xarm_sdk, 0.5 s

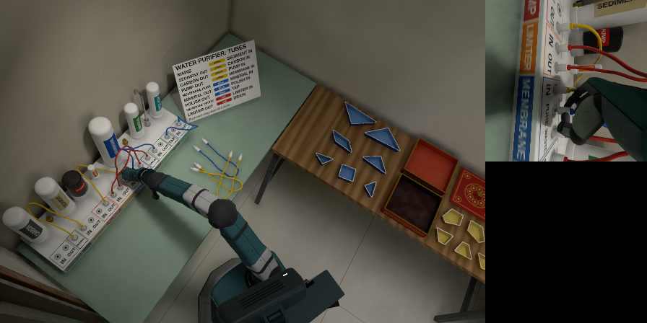R 738 214 68, 58 -30 -75, 52 85 6, 2, tips 15 35 106, 18 58 109, 6 45 63. Base. Camera -12 351 1580, 32 -33 -89, -56 -82 11
arm.set_servo_cartesian([738.1, 214.4, 68.2, 175.2, 40.8, 145.1])
arm.set_gripper_position(18)
arm.move_thumb(15.1, 34.7, 105.6)
arm.move_index(18.1, 58.3, 108.8)
arm.move_middle(6.4, 45.1, 62.9)
base.move(0.0, 0.0, 0.0)

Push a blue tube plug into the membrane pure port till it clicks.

arm.set_servo_cartesian([736.8, 211.0, 61.2, 176.4, 40.2, 145.9])
arm.set_gripper_position(0)
arm.move_thumb(19.9, 49.9, 97.8)
arm.move_index(22.1, 40.8, 97.1)
arm.move_middle(6.4, 45.0, 63.2)
base.move(0.1, 0.0, 0.0)
